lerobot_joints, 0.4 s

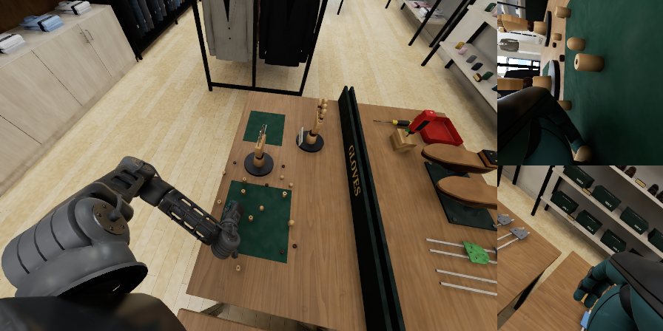R joints 36 106 -28 131 -110 78 -103, 422 -458 1123, 0 1 -100, 76 -65 0, 56, tips 15 11 124, 24 82 125, 6 82 125, -10 41 66. L joints 11 55 -72 121 -19 -104 64, 302 337 755, -10 70 -71, -99 -15 0, 5, tips 15 -33 124, 15 -63 126, 6 -43 74, -10 -40 66. Torso joints 369. Base. Head 53 56. Camera 203 57 1521, 34 45 -83, 80 -60 0
{"right_j1.pos": 36.3, "right_j2.pos": 105.7, "right_j3.pos": -28.0, "right_j4.pos": 130.6, "right_j5.pos": -109.9, "right_j6.pos": 78.2, "right_j7.pos": -103.0, "right_grip.pos": 58, "right_thumb_x.pos": 15.3, "right_thumb_y.pos": 11.3, "right_thumb_z.pos": 124.5, "right_index_x.pos": 24.2, "right_index_y.pos": 81.7, "right_index_z.pos": 125.5, "right_middle_x.pos": 6.3, "right_middle_y.pos": 82.0, "right_middle_z.pos": 125.3, "right_ring_x.pos": -9.9, "right_ring_y.pos": 40.6, "right_ring_z.pos": 65.9, "left_j1.pos": 11.1, "left_j2.pos": 54.9, "left_j3.pos": -71.7, "left_j4.pos": 121.4, "left_j5.pos": -19.5, "left_j6.pos": -103.5, "left_j7.pos": 64.4, "left_grip.pos": 5, "left_thumb_x.pos": 15.0, "left_thumb_y.pos": -32.8, "left_thumb_z.pos": 124.4, "left_index_x.pos": 15.2, "left_index_y.pos": -62.5, "left_index_z.pos": 125.5, "left_middle_x.pos": 6.2, "left_middle_y.pos": -43.3, "left_middle_z.pos": 73.7, "left_ring_x.pos": -10.2, "left_ring_y.pos": -40.4, "left_ring_z.pos": 65.9, "t1.pos": 368.6, "forward.pos": 0.0, "left.pos": 0.0, "turn_left.pos": 0.0, "pan.pos": 53.1, "tilt.pos": 56.1}

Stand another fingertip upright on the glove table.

{"right_j1.pos": 36.3, "right_j2.pos": 105.7, "right_j3.pos": -28.0, "right_j4.pos": 130.6, "right_j5.pos": -109.9, "right_j6.pos": 78.2, "right_j7.pos": -103.0, "right_grip.pos": 58, "right_thumb_x.pos": 15.2, "right_thumb_y.pos": 11.4, "right_thumb_z.pos": 124.5, "right_index_x.pos": 24.2, "right_index_y.pos": 81.7, "right_index_z.pos": 125.5, "right_middle_x.pos": 6.3, "right_middle_y.pos": 82.0, "right_middle_z.pos": 125.2, "right_ring_x.pos": -9.9, "right_ring_y.pos": 40.6, "right_ring_z.pos": 66.0, "left_j1.pos": 11.1, "left_j2.pos": 54.9, "left_j3.pos": -71.7, "left_j4.pos": 121.4, "left_j5.pos": -19.5, "left_j6.pos": -103.5, "left_j7.pos": 64.4, "left_grip.pos": 0, "left_thumb_x.pos": 16.1, "left_thumb_y.pos": -44.0, "left_thumb_z.pos": 120.8, "left_index_x.pos": 17.1, "left_index_y.pos": -51.0, "left_index_z.pos": 121.6, "left_middle_x.pos": 6.2, "left_middle_y.pos": -43.5, "left_middle_z.pos": 68.7, "left_ring_x.pos": -10.2, "left_ring_y.pos": -40.4, "left_ring_z.pos": 61.6, "t1.pos": 368.6, "forward.pos": 0.0, "left.pos": 0.0, "turn_left.pos": 0.0, "pan.pos": 53.0, "tilt.pos": 56.1}
